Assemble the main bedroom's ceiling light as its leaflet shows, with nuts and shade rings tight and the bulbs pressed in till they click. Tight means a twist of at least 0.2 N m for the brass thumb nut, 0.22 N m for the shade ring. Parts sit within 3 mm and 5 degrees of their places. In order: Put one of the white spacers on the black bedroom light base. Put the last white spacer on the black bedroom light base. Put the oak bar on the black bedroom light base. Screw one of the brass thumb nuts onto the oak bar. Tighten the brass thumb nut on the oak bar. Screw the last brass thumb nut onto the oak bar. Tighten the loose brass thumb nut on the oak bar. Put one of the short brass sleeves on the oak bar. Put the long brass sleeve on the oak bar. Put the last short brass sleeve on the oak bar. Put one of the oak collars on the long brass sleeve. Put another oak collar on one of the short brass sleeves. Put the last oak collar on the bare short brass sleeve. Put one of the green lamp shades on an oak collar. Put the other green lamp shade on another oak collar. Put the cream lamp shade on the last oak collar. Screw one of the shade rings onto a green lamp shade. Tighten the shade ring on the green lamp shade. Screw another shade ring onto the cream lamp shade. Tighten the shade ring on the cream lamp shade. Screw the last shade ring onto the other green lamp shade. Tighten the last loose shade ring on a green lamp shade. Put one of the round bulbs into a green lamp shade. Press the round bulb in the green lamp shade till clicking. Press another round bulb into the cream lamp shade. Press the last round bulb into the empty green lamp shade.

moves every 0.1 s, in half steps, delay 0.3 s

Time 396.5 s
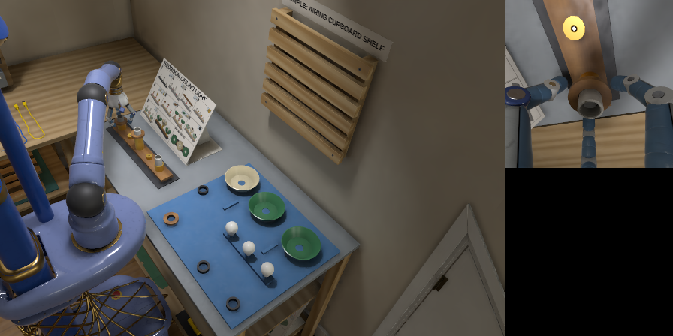C544 R384779602501600500400501505061t500462647i534519647m466519647e391695523

R507432470i502501500m498501500e496452470
R513440442498504498500
R518452413498508500500
R526468389498510500500
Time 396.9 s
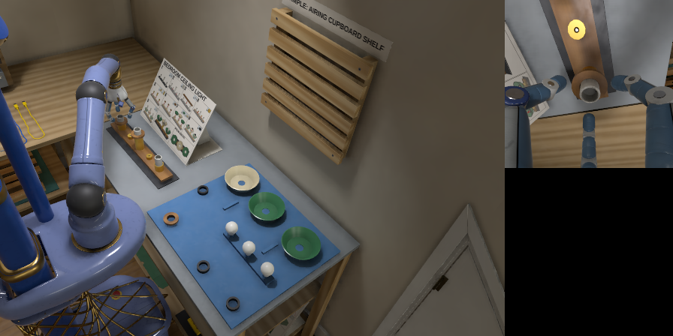C544 R385769601501600500400501506065t500460647i535520647m465520647e391691521

R531482376498510500500
R535492373498512498500
R541500374498512498500
R548506377498512498500
